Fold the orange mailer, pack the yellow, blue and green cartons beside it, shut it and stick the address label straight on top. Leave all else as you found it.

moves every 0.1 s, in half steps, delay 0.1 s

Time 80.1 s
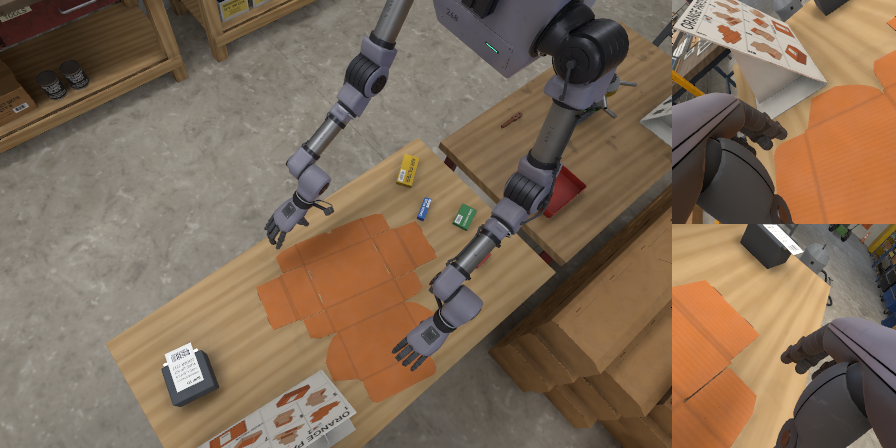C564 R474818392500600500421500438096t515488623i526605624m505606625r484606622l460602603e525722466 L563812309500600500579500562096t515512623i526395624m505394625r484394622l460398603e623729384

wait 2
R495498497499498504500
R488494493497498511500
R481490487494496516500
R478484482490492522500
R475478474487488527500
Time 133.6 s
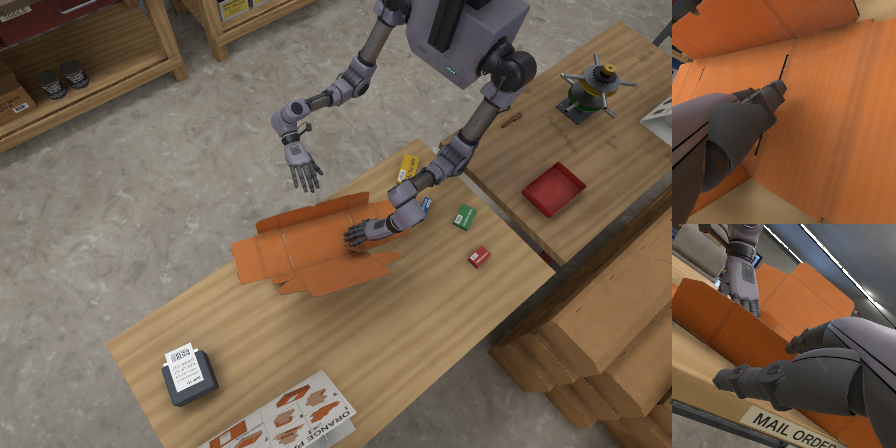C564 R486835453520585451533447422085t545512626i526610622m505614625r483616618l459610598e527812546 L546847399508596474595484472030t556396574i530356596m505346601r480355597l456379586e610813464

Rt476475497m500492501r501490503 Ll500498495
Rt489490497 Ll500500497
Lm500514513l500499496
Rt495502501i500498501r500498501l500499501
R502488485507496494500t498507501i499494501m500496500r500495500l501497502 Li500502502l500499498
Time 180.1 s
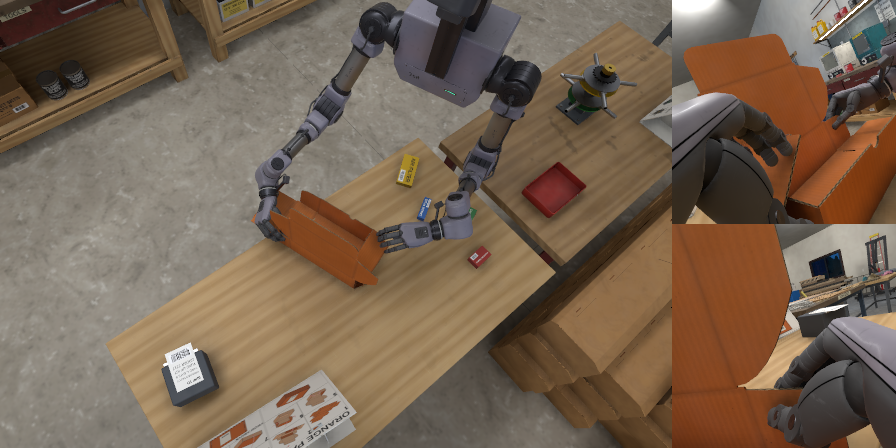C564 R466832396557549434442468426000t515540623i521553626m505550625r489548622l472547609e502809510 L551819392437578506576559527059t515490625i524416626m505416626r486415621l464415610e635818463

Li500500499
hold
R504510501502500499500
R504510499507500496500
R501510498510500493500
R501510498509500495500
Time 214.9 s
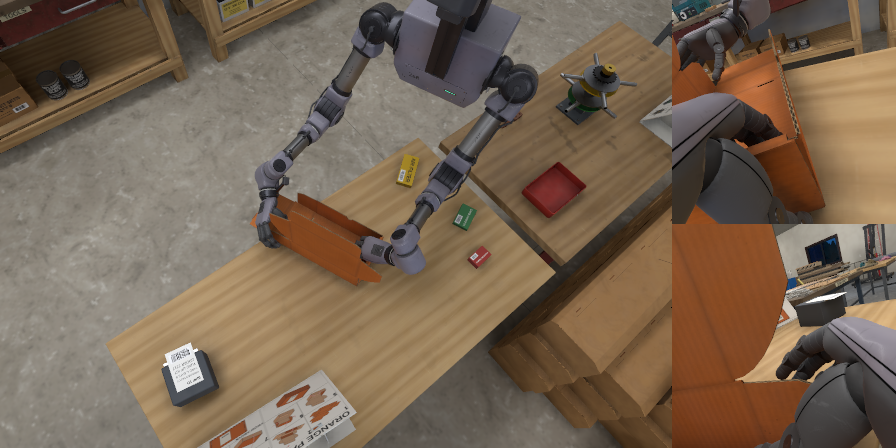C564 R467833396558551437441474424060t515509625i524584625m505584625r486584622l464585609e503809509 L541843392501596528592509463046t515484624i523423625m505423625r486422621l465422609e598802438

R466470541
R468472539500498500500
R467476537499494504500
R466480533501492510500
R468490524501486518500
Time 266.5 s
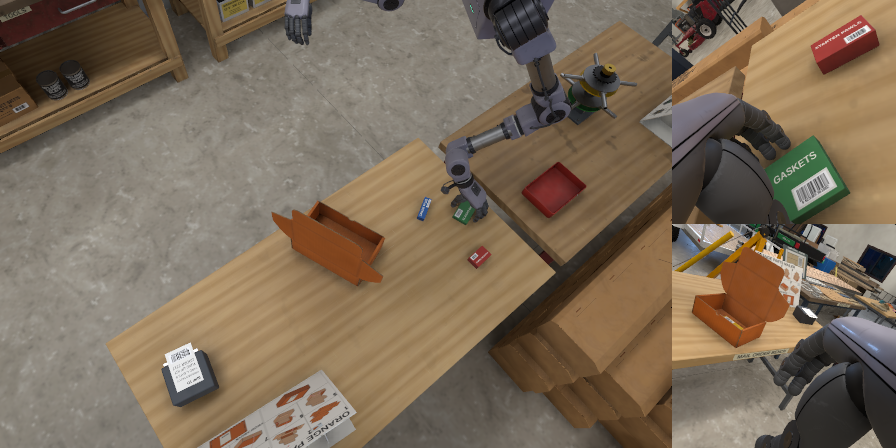C564 R483767551516595473478476405046t515516624i523577626m505577625r486577622l465578610e553754593 L626844430500600500417500555076t515499624i525408626m505408625r485408622l463410609e666749470

L500500500t500499500i500501500m500502500r500501500l500501500
Lt500495500i500504500m500505500r500504500l501504501
Ll501504500
Lt500495500i500504500m500505500r500504500l501503500
Lt500496500i500504500m500505500r500505500l500500499
Lt500496500i500504500m500505500l500498498
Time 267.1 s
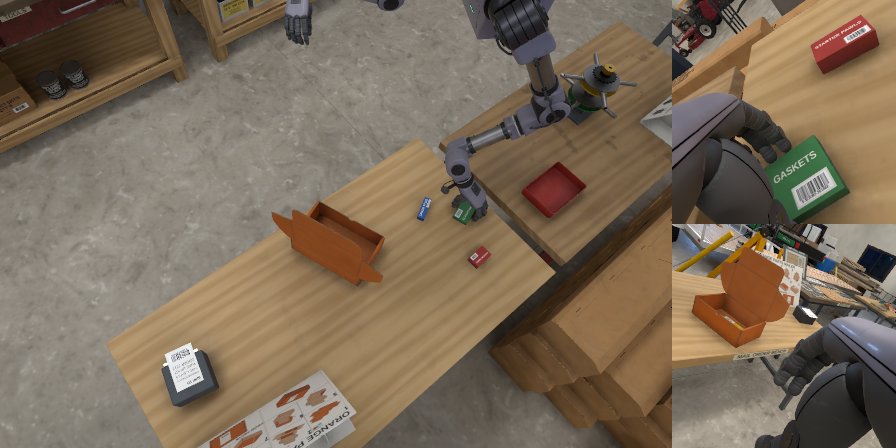C564 R483767551516595473478476405046t515516624i523577626m505577625r486577622l465578610e553754593 L626844430500600500417500555067t515494624i524411626m505413625r485411622l465418611e666749470

Lt500496500i500504500m500505500r500505500
Lt500496500i500504500m500505500r500505500
Lt500496500i500505500m500505500r500505500l500501499
Lt500496500i500505500m500505500r500505500l501505500
Lt500501500i500505500m500501500r500505500l501506500
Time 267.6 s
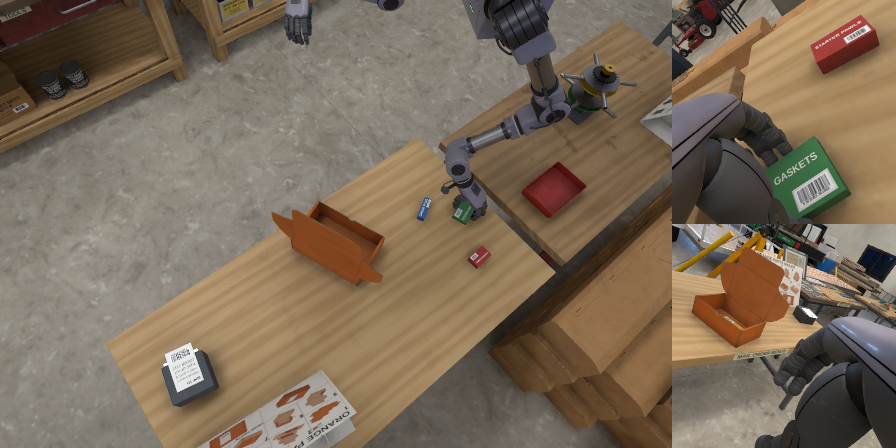C564 R483767551516595473478476405046t515516624i523577626m505577625r486577622l465578610e553754593 L626844429500600500417500555055t515489624i524419626m505420626r486419622l465418609e666749470

Lt500501500i500505500r500505500l501506500
Li500505500m500499500r500500499l501505500
Lt500496500i500501500m500501500r500501500
Lt500488499i500503499m500503499
Lt501482498i500506499m500505499r500502500
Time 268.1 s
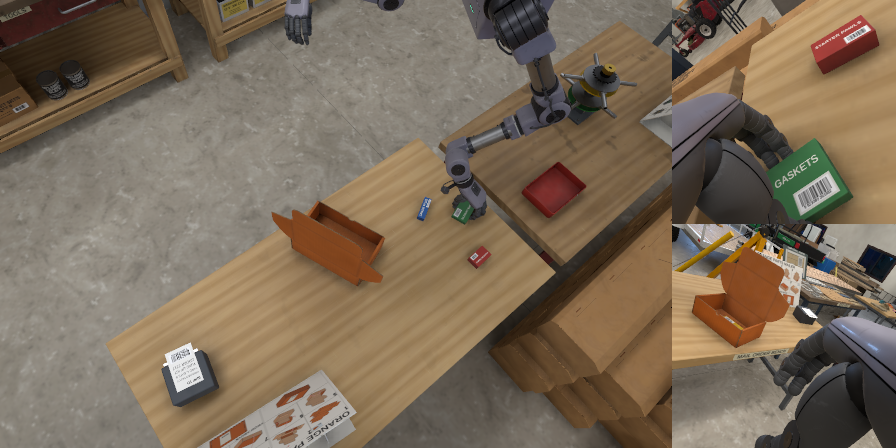C564 R483767551516595473478476405046t515516624i523577626m505577625r486577622l465578610e553754593 L626844429500600500417500555053t515490624i523422626m505421625r486422622l466426609e666749470

Lt501481498i499508499m500505499
Lt501481498i499511499m500506499r500503499l500501500
Lm500507499l500502500
hold
hold
L500472500
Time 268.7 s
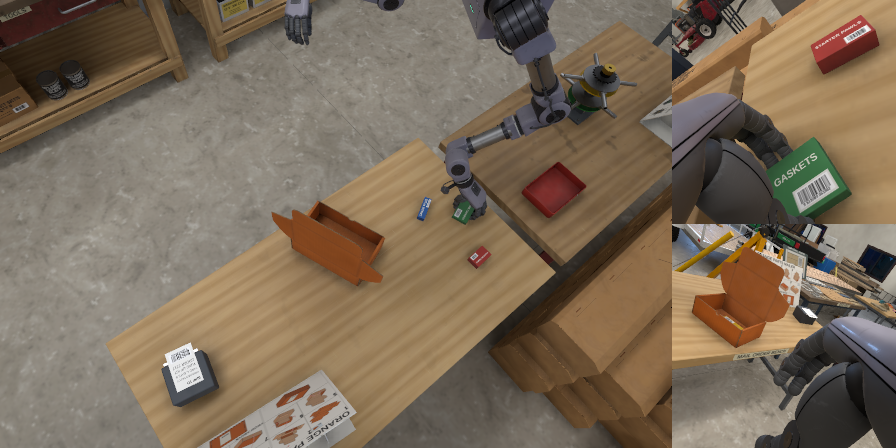C564 R483767551516595473478476405046t515516624i523577626m505577625r486577622l465578610e553754593 L626844429500600500417500555050t515488624i523423626m505423625r486423621l467428609e666749470

L500442500
L497422497500502500500
L486412494500506500500
L459418487500516500500
L432430481500524500500
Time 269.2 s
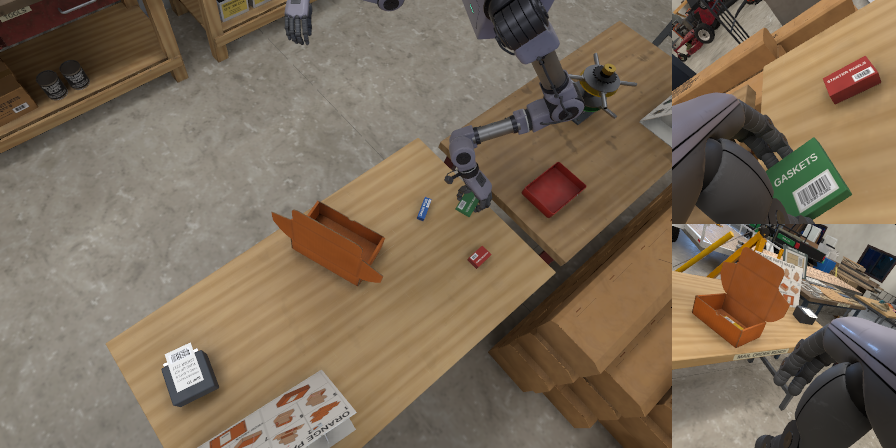C564 R483767551516595473478476405046t515516624i523577626m505577625r486577622l465578610e553754593 L624826429500600500418500558050t515488624i523423626m505423625r486423621l467428609e672744469

L411444476500530500500
L407456474499534498500
L404466472499536498500
L402474473500536500500
L400480474501536502500
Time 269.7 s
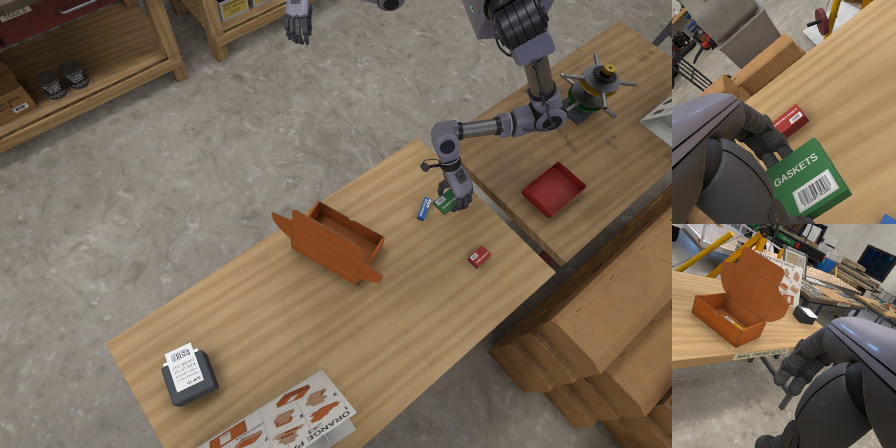C564 R483767551515595473478476405046t515516624i523577626m505577625r486577622l465578610e553754593 L599813422500600500440500580050t515488624i523423626m505423625r486423621l467428609e663751465

L402486473501536502500
L402488471500536500500
L400490472498536501500
L400490474499536502500
L402492473501536502500
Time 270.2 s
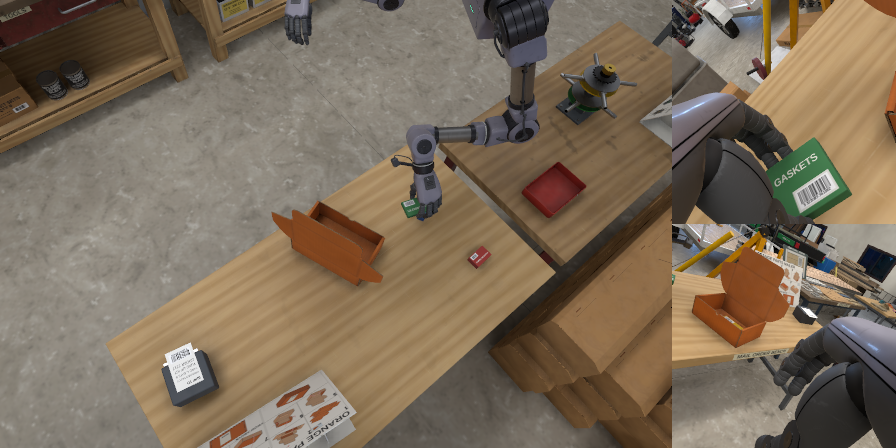C564 R483767551515595473478476405046t515516624i523577626m505577625r486577622l465578610e553754593 L568809414500600500475500597050t515488624i523423626m505423625r486423621l467428609e641761459

L402492473500536500500
L402490473500536500500
L400490474501536502500
L400492472499536502500
L402498473499536502500
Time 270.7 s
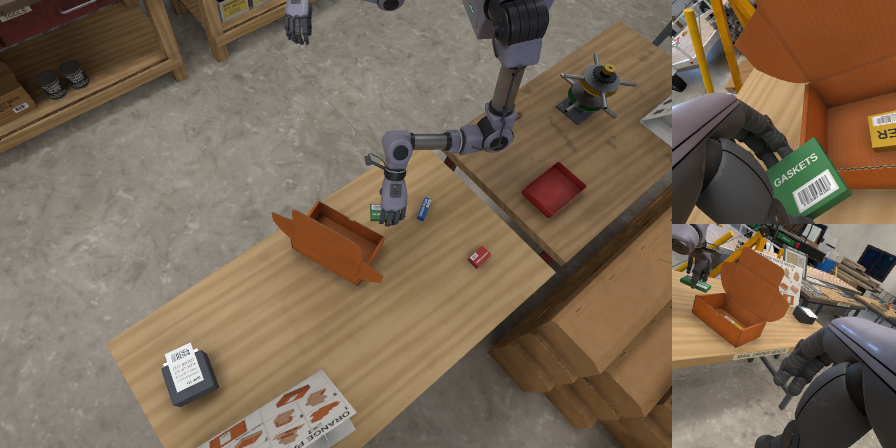C564 R483767551515595473478476405046t515516624i523577626m505577625r486577622l465578610e553754593 L541807406500600500509500600050t515488624i523423626m505423625r486423621l467428609e622765453

L402504473500536500500
L402512473500536500500
L402522473501536502500
L407534474501534502500
L416546477499530502500
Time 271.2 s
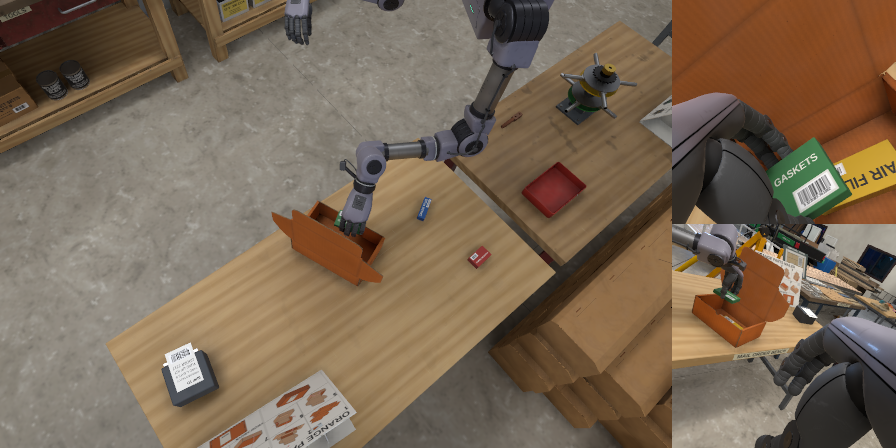C564 R483767551515595473478476405046t515516624i523577626m505577625r486577622l465578610e553754593 L514812398501600500542499591050t515488624i523423626m505423625r486423621l467428609e601763449

L444560488499520502500
L475572495501510502500
L496578499
L502576501
L503566503
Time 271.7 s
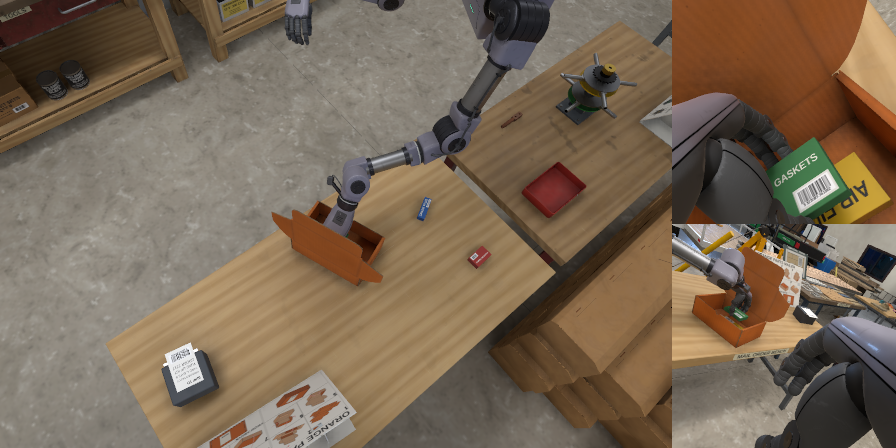C564 R483767551515595473478476405046t515516624i523577626m505577625r486577622l465578610e553754593 L506828396501600500551499586050t515488624i523423626m505423625r486423621l467428609e592761449

L502550501
L502536499
L502526499
L501516502
L501506502
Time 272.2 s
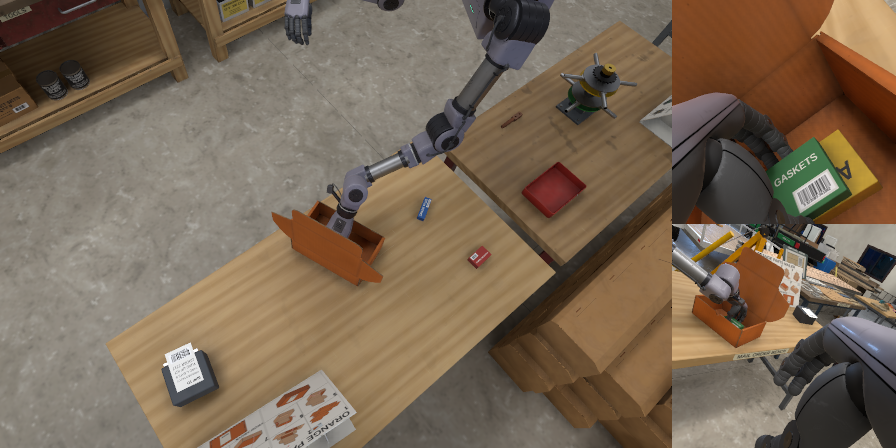C564 R483767551515595473478476405046t515516624i523577626m505577625r486577622l465578610e553754593 L506839396500600500551500586050t515488624i523423626m505423625r487423621l467428609e587760451

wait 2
Lt500490499i500505499m500503499r500501500
Lt501500500i500501500m500501500r500501500
Lt500501500i500499500m500499500r500499500l500499500
hold
Lt499500500i500499500m500498500r500498500l500498500
Lt500501500i500499500r500498500l500498500
Lt500504500i501495500m500495500r500495500l499495500
Lt500504500i501492500m500494500r499494500l498491500
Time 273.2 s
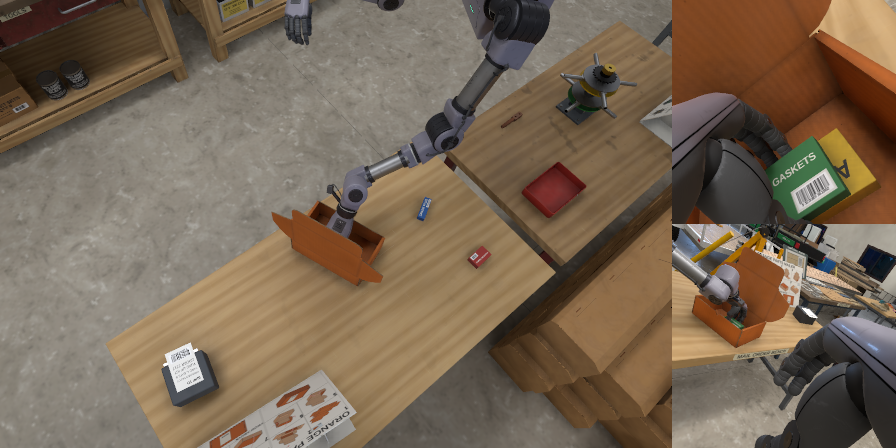C564 R483767551516595473478476405046t515516624i523577626m505577625r486577622l465578610e553754593 L506839396500600500551500586056t515491624i523421626m505420625r486420621l466426609e587760451

Lt500502500i501494500l498490500
Lt500499500r500497500
Ll499496500
Lt500498500i500501500
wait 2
L500462500t500496500i500502500m500504500r500504500l501504500
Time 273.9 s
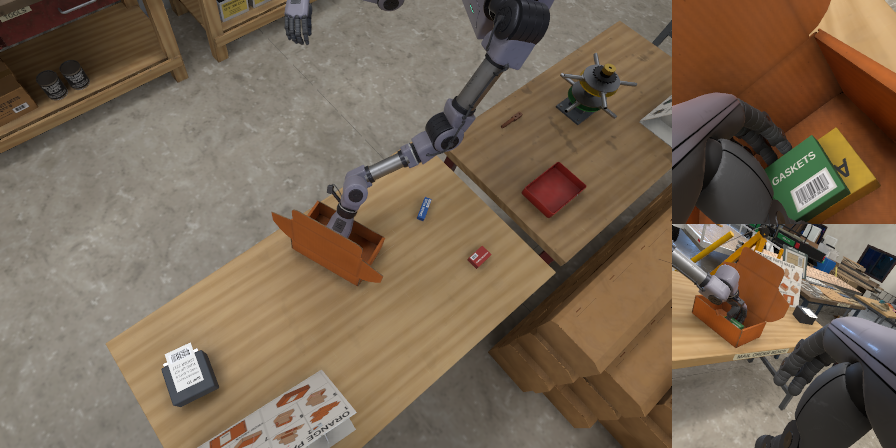C564 R483767551516595473478476405046t515516624i523577626m505577625r486577622l465578610e553754593 L506840397500600500551500586062t515492624i524415626m505415625r486415621l464414609e587760451

L500424500t500495500i500504500m500505500r500505500l501505500
L501410498t500495500i500504500m500505500r500505500
L504414499500502500500t500496500i500504500m500504500r500504500l501503500
L521424508500510500500t500496500i500502500m500501500
L543442518499522498500t501486498i499507499m500504499
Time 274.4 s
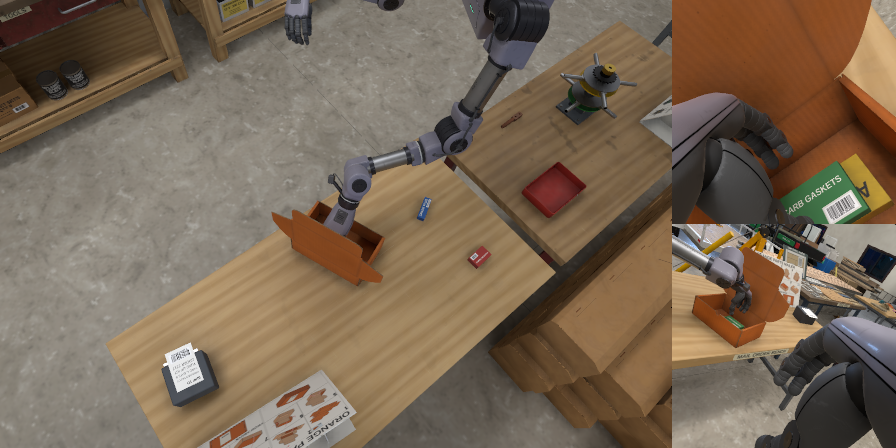C564 R482767551516595473478476405046t515516624i523577626m505577625r486577622l465578610e553754593 L507820397499600500552500585052t515487624i524419626m505421625r486420621l465420609e598762448

L562476527499530498500t500499500i500502500m500501500
L572498533502536499500
L579508535502538499500
L579508533502538499500m500499500
L579510533502538499500
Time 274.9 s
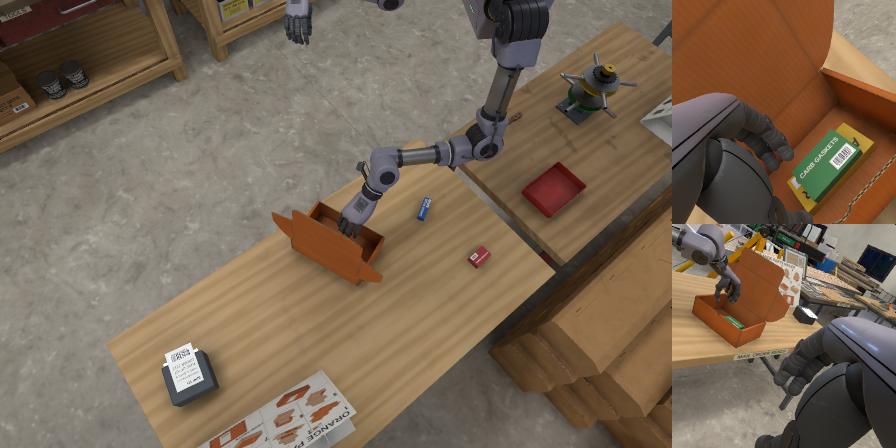C564 R483767551516595473478476405046t515516624i523577626m505577625r486577622l465578610e553754593 L525815405500600500575500566047t515484624i523422626m505422625r486421621l465420609e625762444

L578510531500538500500
L579510533500538500500
L579510535502538499500
L577508533502538501500
L579508533502540501500
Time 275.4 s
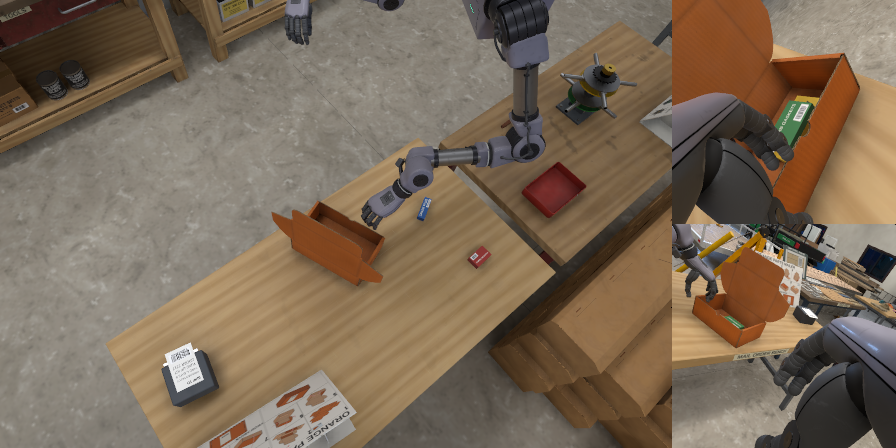C564 R483767551516595473478476405046t515516624i523577626m505577625r486577622l465578610e553754593 L546818414500600499594500535048t515485624i523422626m505421625r486421621l465420609e650751437

L579510533502538499500
L579510533502538499500
L577508533502538499500
L579508533502538499500
L579510533502538499500
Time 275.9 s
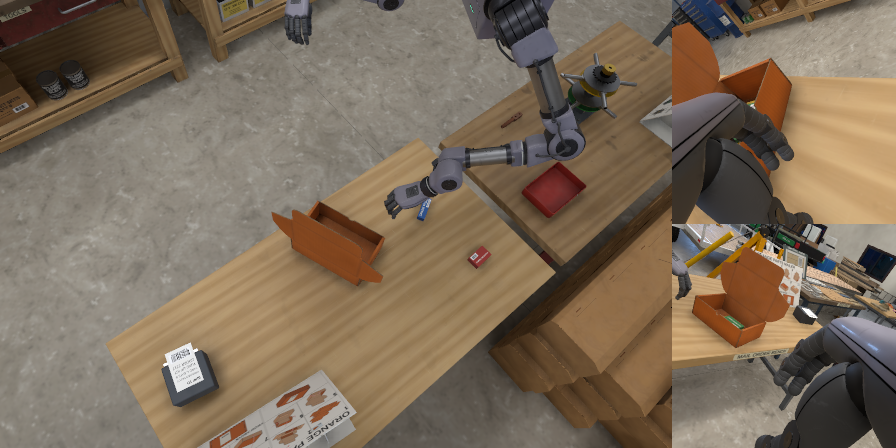C564 R483767551516595473478476405046t515516624i523577626m505577625r486577622l465578610e553754593 L565820422500600500600500503048t515485624i523422626m505421625r486421621l465421609e663738431

L578512531500538500500
L576512531500538500500
L576522531502536499500
L554548521502526499500
L528564510502514499500
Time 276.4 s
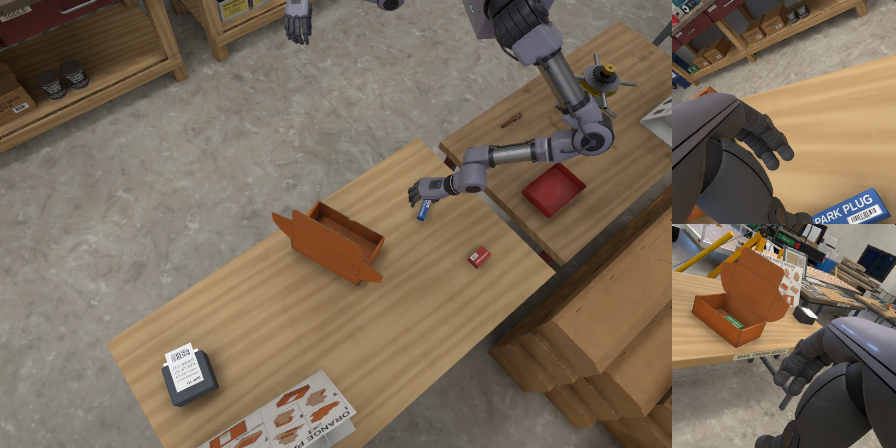C564 R483767551516595473478476405046t515516624i523577626m505577625r486577622l465578610e553754593 L588825432500600500594500466048t515485624i523422626m505421625r486421621l465421609e672726427

L511546507
L502514501
L501502498
hold
L500504500
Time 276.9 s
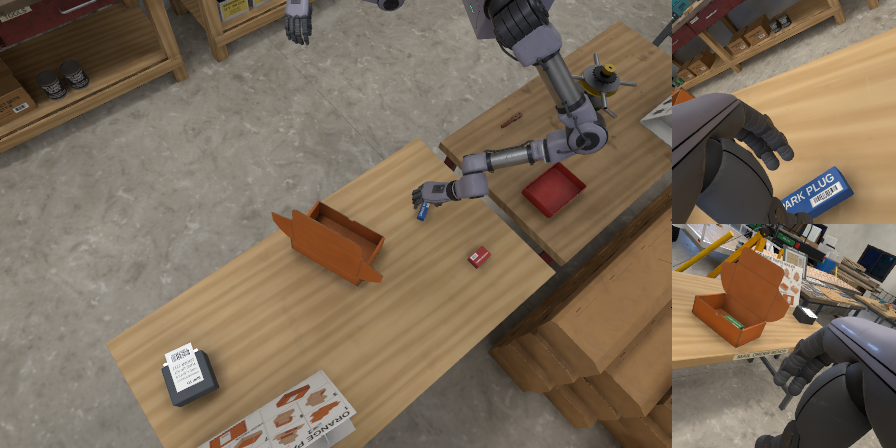C564 R483767551515595473478476405046t515516624i523577626m505577625r486577622l465578610e553754593 L590833433500600500593500462048t515485624i523422626m505421625r486421621l465421609e671730430

L498528499
L498552499
L497552503500498500500
L499538502
L500520500
